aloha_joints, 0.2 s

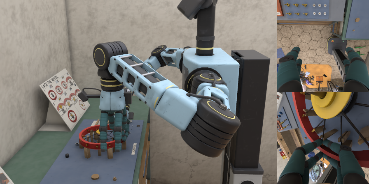R joints 88 66 -119 116 -69 34 -49, 394 -136 86, 4 63 -78, -20 -75 -62, 0, tips 19 -8 130, 19 7 130, -19 6 129, -19 -5 129. L joints 98 88 -71 127 -72 111 -48, 331 339 334, 0 0 -100, 0 -100 0, 112, tips 19 66 131, 19 -66 131, -19 -66 131, -19 66 131. Torso joints 754. Base. Camera 201 1058 683, 8 -95 -30, -100 -8 -2
[1.713, 1.538, -1.235, 2.220, -1.263, 1.943, -0.829, 1.00, 0.019, 0.066, 0.131, 0.019, -0.066, 0.131, -0.019, -0.066, 0.131, -0.019, 0.066, 0.131, 1.534, 1.150, -2.078, 2.027, -1.202, 0.591, -0.852, 0.00, 0.019, -0.008, 0.130, 0.019, 0.007, 0.130, -0.019, 0.006, 0.129, -0.019, -0.005, 0.129, 0.754, 0.000, 0.000, 0.000]

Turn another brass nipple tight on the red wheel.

[1.712, 1.536, -1.235, 2.220, -1.265, 1.943, -0.829, 1.00, 0.019, 0.066, 0.131, 0.019, -0.066, 0.131, -0.019, -0.066, 0.131, -0.019, 0.066, 0.131, 1.391, 1.218, -1.988, 1.999, -1.002, 0.525, -1.211, 0.00, 0.018, 0.006, 0.123, 0.019, -0.016, 0.117, -0.019, -0.013, 0.118, -0.019, 0.014, 0.118, 0.754, 0.000, 0.000, 0.000]
